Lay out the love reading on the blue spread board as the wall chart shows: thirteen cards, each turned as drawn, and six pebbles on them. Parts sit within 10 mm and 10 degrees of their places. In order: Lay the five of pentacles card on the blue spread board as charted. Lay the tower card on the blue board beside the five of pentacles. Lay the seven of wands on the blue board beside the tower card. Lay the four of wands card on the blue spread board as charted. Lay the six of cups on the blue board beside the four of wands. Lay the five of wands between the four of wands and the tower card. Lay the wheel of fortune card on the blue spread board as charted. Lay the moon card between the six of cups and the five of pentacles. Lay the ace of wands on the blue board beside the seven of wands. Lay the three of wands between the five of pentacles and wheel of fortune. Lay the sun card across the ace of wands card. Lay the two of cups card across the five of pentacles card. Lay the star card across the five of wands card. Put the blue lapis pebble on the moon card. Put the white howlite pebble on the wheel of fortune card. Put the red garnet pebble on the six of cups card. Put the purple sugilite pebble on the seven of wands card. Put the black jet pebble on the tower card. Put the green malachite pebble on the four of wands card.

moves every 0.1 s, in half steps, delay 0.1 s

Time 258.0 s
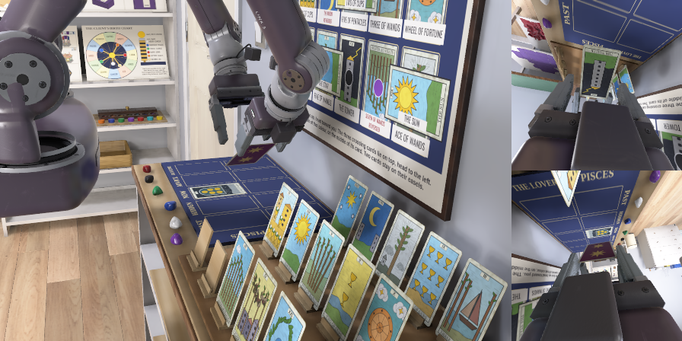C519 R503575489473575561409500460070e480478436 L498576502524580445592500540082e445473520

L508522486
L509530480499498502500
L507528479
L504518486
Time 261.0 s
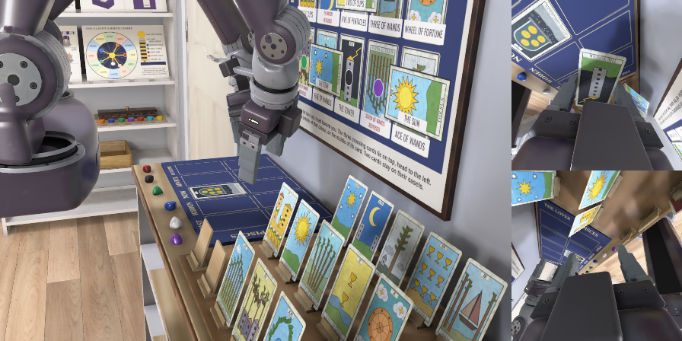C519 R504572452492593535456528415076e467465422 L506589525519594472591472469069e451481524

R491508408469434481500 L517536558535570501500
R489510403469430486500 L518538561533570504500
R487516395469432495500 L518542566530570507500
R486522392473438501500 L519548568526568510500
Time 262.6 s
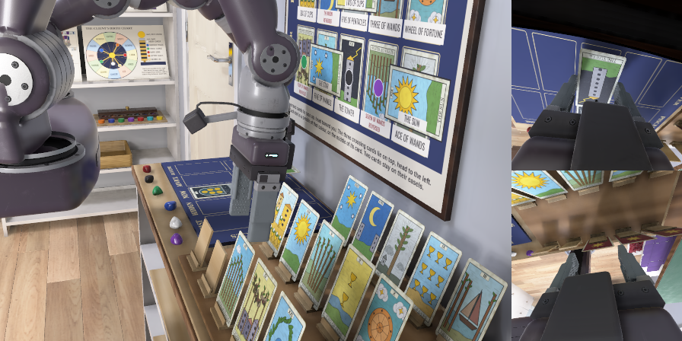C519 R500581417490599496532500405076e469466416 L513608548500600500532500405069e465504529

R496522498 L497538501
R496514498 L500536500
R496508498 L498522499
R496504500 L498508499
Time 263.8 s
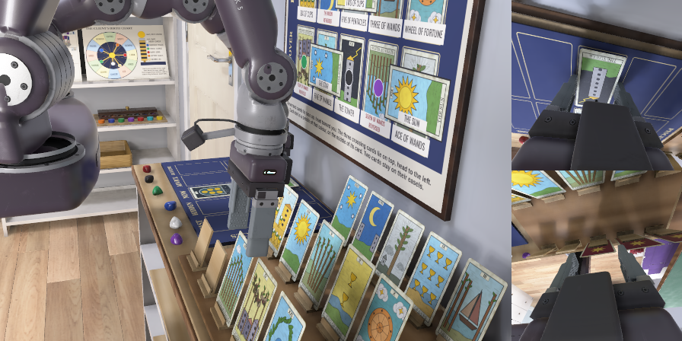C519 R499587416490599497533501406076e472469416 L513617548500600500533500406069e466510530

R496516498
R498508499
hold
hold
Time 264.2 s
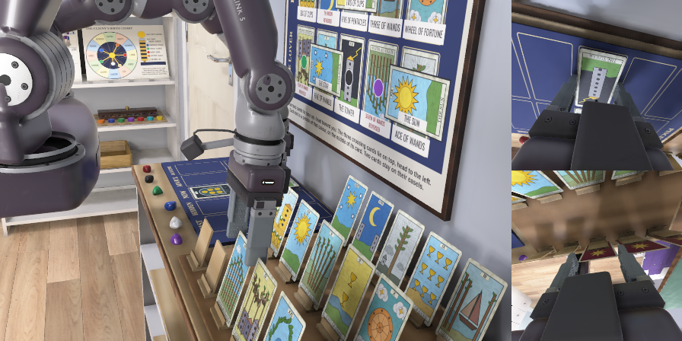C519 R499590416490599496533500406076e474471416 L513617548500600500533500406069e466510530

R497498501500500500492 L498498499500500500504
hold
R498498499
hold
hold
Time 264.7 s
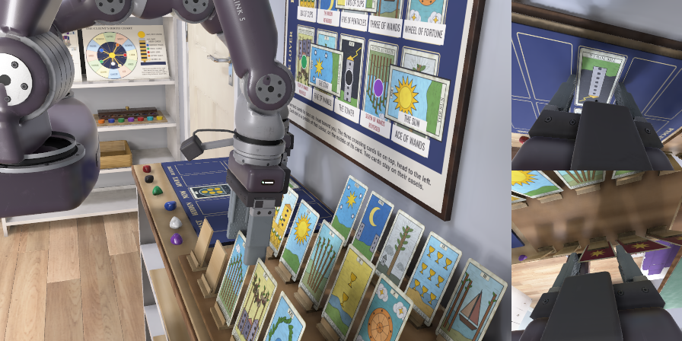C519 R499590416490599496533500406070e474471416 L513617548500600500533500406073e466510530

hold
R498498499499500502500
hold
hold
hold
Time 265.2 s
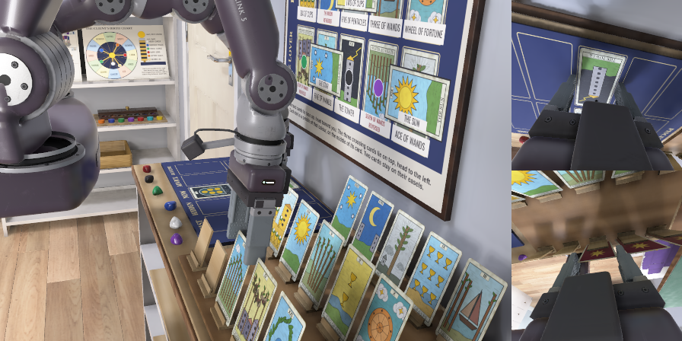C519 R499590416489599496533500406070e474471416 L513617548500600500533500406073e466510530

R499488502501498498500 L497482501498500499500
R499474502 L496464498498502499500
R488456497503500499500 L490446482494514495500
R473442496503506499500 L484434462489532491505
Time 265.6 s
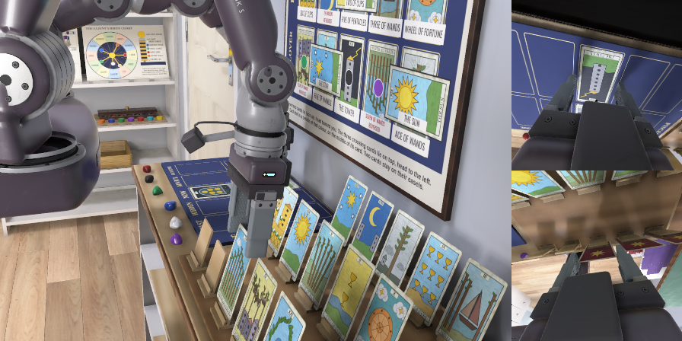C519 R499586416490599496534500406070e472469416 L512612548501600499531499405073e465507530

R450430517508520497500 L481432450487546485500
R435430545513538495500 L478440442485556480500
R436452583520554500500 L478446442482560476500
R445478616525566507500 L480452447482560476500
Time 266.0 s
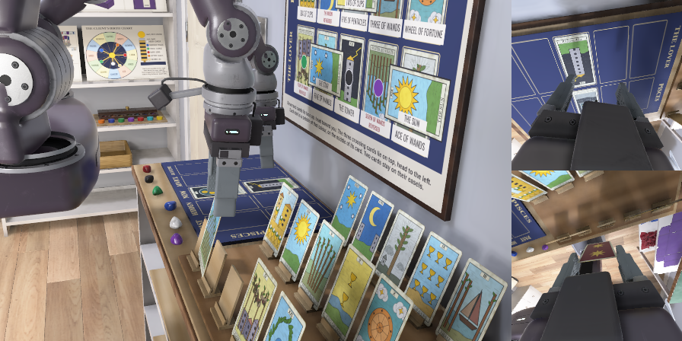C519 R488572423494600505514506401070e455459416 L509599537511599488495488401078e459492527

R459494629527570519500 L484458449485560475500
R469498626529572529500 L484458449487560472500
R489500625527570537500 L483456446487558470500
R511502624527570543500 L480452443486558469500
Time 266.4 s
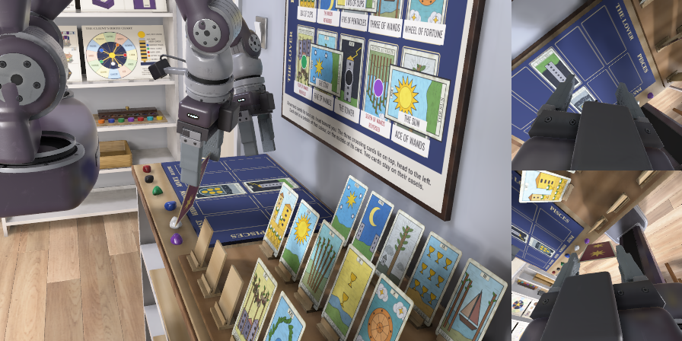C519 R480571453486594530455521413070e454459423 L505588524522593469445486418078e450482525

R541506618525566547500 L479450440486558467500
R566508611522564548500 L476450436487556466500
R581510603520554542500 L476450432487550470500
R579510591516544536500 L475454429487544476500
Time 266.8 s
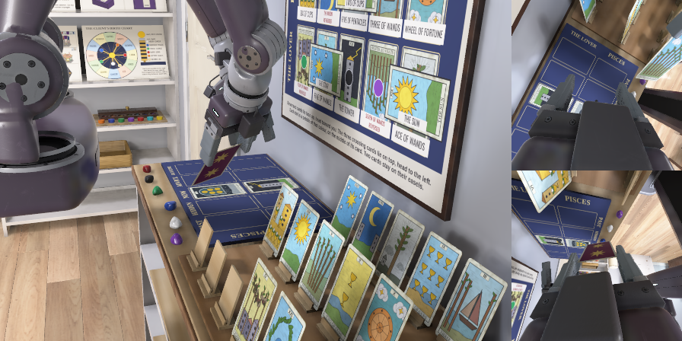C519 R490573475475583550419511442070e467466430 L501579513527585454418495444078e444478523

R564508571513530526500 L484476440491528487500
R544506549507518514500 L492498459495512498500
R521504525 L497504479
hold
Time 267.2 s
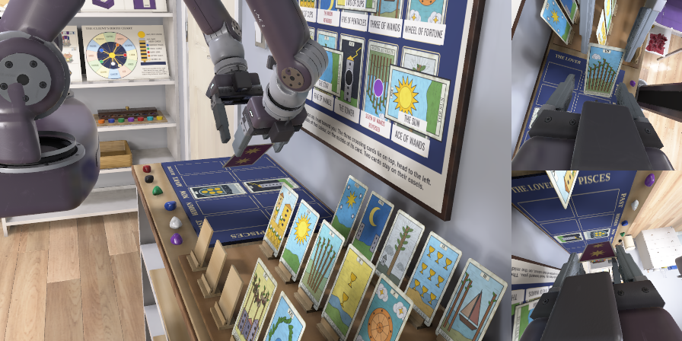C519 R503575488472575560409499458070e480477436 L498575502524580445409500459078e441476519

R500500500503502499500
hold
hold
hold
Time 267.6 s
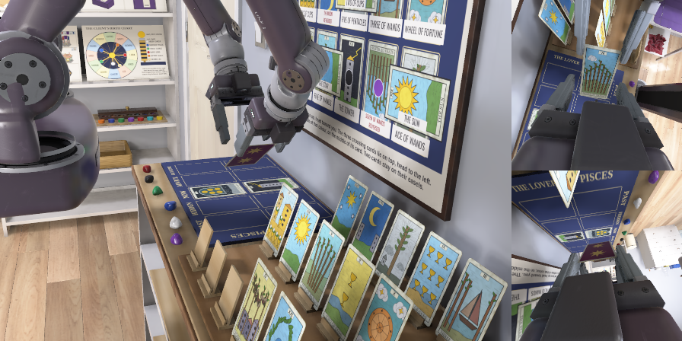C519 R503575489473575561409500459070e480478436 L498575502524580445409499459078e442476519

hold
hold
L501510489
L503522479
R498498499 L506530477500502500500
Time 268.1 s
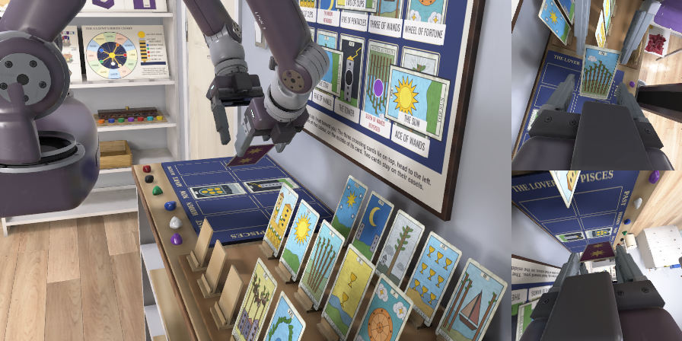C519 R503575489473575561409500459070e480478436 L499576501524580445409499459078e442477519

L506528478
L504518486500500500500
L501506494
hold
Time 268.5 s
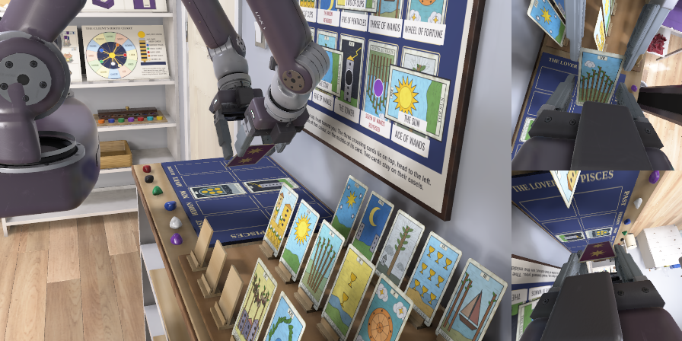C519 R503575489473575561409500459070e480478436 L500583497523580445409499460078e446481517

hold
L498498499500500500490
hold
hold
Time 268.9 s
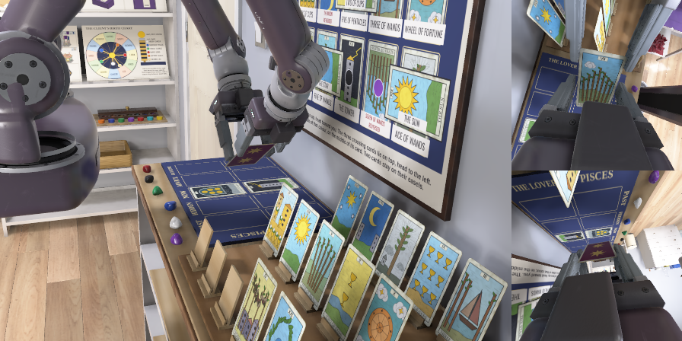C519 R503575489473575561409500459070e480478436 L500583497523580445409499460069e446481517

hold
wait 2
L498500499502500501500
hold
hold
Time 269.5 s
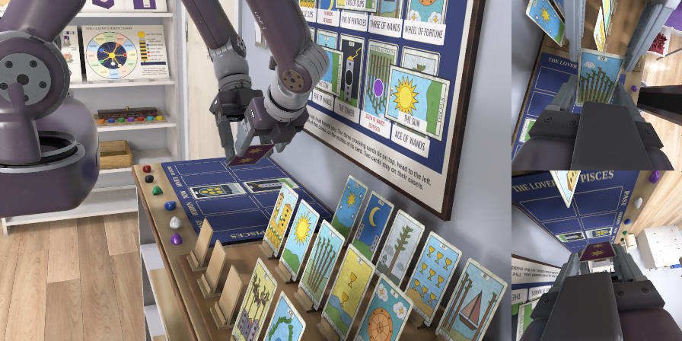C519 R503575489473575561409500460070e480478436 L500583497523580445408499460069e446481517

hold
R497498501500500500517
hold
R498498499 L498498499
R500494496 L497494503
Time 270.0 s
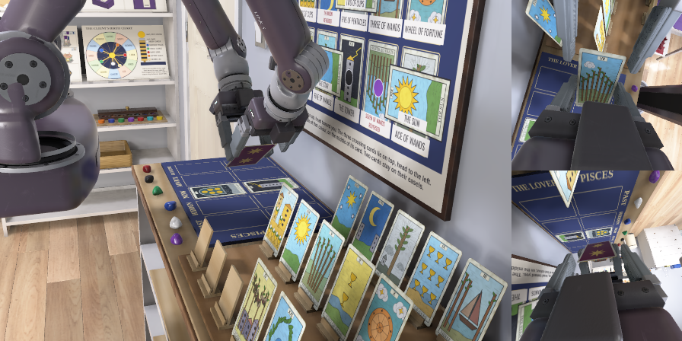C519 R503575489473575561409500460087e480478436 L500583497523580445408499460069e446481517

R507478479502500496500 L492478514501498498500
R513464457502498490500 L489468530502492496500
R512470420497486472500 L496484562507478503500
R510488388491472456489 L503510594511464514500
